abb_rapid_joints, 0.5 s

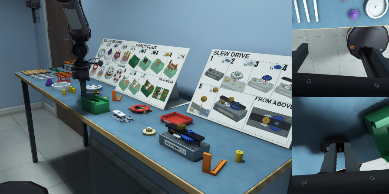R joints 89 31 -124 96 -55 -4 -18, 446 -152 48, 0 0 -100, -14 -99 0, 13. L joints 9 128 2 125 -75 37 128, 348 376 383, 0 0 -100, 0 -100 0, 110. Torso joints 810. Base. Camera 115 -1288 375, 49 82 -29, 86 -51 0
T_ROB_R: MoveAbsJ [89.0,30.6,-124.2,95.7,-55.4,-4.4,-17.9], vmax, fine, tool0;
T_ROB_R: g_MoveTo 12.5;
T_ROB_L: MoveAbsJ [8.8,128.2,2.2,124.9,-75.4,37.3,127.6], vmax, fine, tool0;
T_ROB_L: g_MoveTo 110.0;
Set_torso [810.2];
Set_base [0.0,0.0,0.0];

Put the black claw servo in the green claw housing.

T_ROB_R: MoveAbsJ [96.4,35.5,-121.6,103.0,-61.7,-1.4,-17.7], vmax, fine, tool0;
T_ROB_R: g_MoveTo 0.0;
T_ROB_L: MoveAbsJ [9.0,128.1,2.2,125.0,-75.4,37.3,127.6], vmax, fine, tool0;
